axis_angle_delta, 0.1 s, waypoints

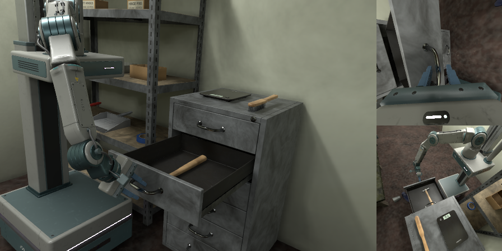R 598 -98 48, 14 71 -69, 0 -69 -72, 36. Camera 1173 -658 509, -56 78 -29, 80 60 7

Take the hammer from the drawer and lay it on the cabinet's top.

position: -0.1 -1.0 1.2; rotation: -0.94 -0.12 -0.31 0.9
